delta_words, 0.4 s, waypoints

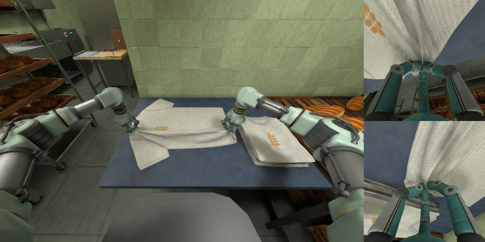R 278 510 486, 0 99 11, 0 -11 99, 4, tips 0 -4 147, 11 7 147, -10 8 147. L -295 510 484, 0 99 11, 1 11 -99, 4, tips 0 8 146, 10 -7 145, -6 -8 146. Base. Head 0 42. Camera 595, 0 67 74, 100 0 0

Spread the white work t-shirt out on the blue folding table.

R up 30 away 11 tipaway 3 open 37t500532475i464478466m536476466 L up 29 away 11 tipaway 2 open 34t500470478i466520469m535524465 B500500500
